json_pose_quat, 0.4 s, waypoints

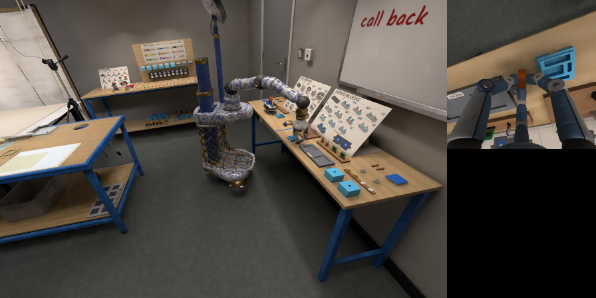R 559 -410 750, 1 1 -100, 46 89 1, 14, tips 0 -14 147, 13 9 147, -14 8 146. Base. Camera 366 -1544 1392, -23 82 -53, 97 21 -9
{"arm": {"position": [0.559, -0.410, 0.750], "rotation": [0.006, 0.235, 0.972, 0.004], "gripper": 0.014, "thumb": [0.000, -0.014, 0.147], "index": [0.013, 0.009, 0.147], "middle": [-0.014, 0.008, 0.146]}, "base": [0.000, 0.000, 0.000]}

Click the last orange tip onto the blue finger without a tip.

{"arm": {"position": [0.554, -0.395, 0.796], "rotation": [0.006, 0.233, 0.973, 0.004], "gripper": 0.000, "thumb": [0.000, -0.004, 0.142], "index": [0.003, 0.002, 0.141], "middle": [-0.004, 0.003, 0.141]}}
